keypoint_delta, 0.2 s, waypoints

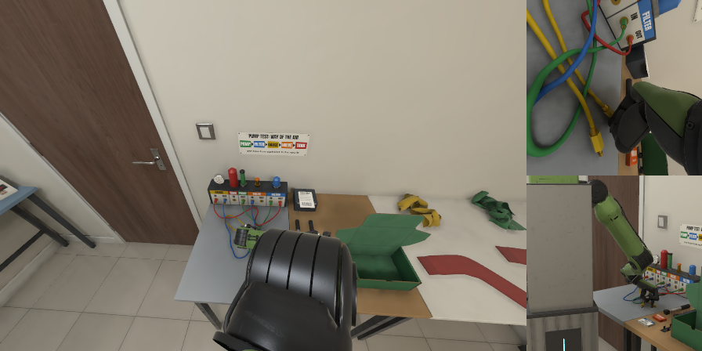R 66 780 404, 50 82 -28, 51 -2 86, 0, tips 21 44 80, 17 49 125, 6 44 74, -10 40 66. Base. Head -69 40. Camera 794, 0 64 77, 100 0 0

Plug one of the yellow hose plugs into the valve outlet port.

R499493495499503505497503506t500500500i499501500m500500500r500500500 B500500500
